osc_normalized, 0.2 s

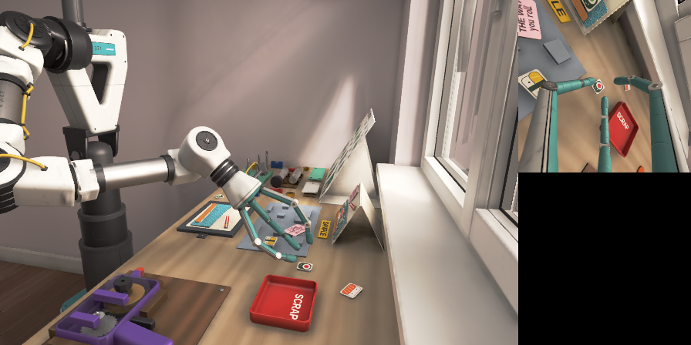R 693 -141 45, 72 9 -69, 45 -82 36, 42, tips 0 -27 199, 24 14 200, -24 14 200. Base. Camera 871 -794 395, -36 89 -27, 93 38 -1

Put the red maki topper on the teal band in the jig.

[0.005, -0.001, -0.002, -0.004, -0.001, -0.013, 0.52, 0.000, 0.000, 0.000, 0.000, 0.000, 0.000, 0.000, 0.000, 0.000, 0.000, 0.000, 0.000]
